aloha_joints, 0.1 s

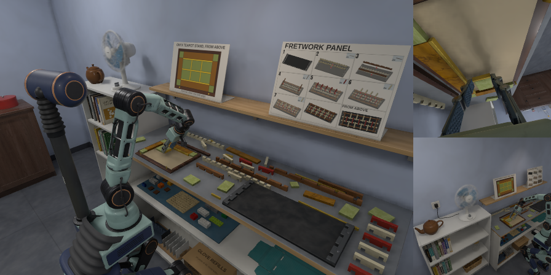R joints 12 14 19 112 41 58 -107, 450 205 34, -1 62 -78, -100 0 0, 49. Torso joints 118. Base. Camera -298 -830 694, 64 63 -43, 68 -73 -4
[0.213, 0.242, 0.328, 1.948, 0.709, 1.020, -1.870, 0.35, 0.118, 0.000, 0.000, 0.000]

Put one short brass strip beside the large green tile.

[0.213, 0.250, 0.329, 1.957, 0.712, 1.006, -1.880, 0.28, 0.118, 0.000, 0.000, 0.000]
